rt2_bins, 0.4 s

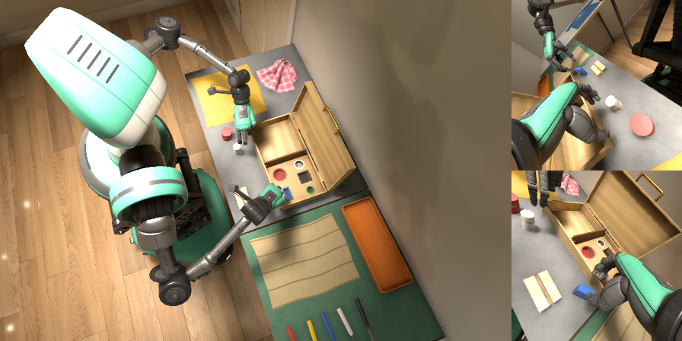R 372 -233 97, -4 8 -100, 88 48 1, 36, tips 15 21 124, 24 72 125, 6 72 125, -10 40 66, -21 39 60. L 375 52 100, 1 -2 -100, 21 98 -1, 61, tips 15 -8 125, 24 -85 125, 6 -85 126, -10 -40 66, -21 -39 59. Base. Camera 210 -546 1230, 13 35 -93, 94 -34 0

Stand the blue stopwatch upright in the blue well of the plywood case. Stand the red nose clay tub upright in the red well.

0 128 128 128 128 128 128 159 128 128 128 128 128 128 128 128 128 128 128 128 128 128 128 95 166 121 130 129 121 91 128 128 128 128 128 128 128 128 128 128 128 128 128 128 128 128 128 128
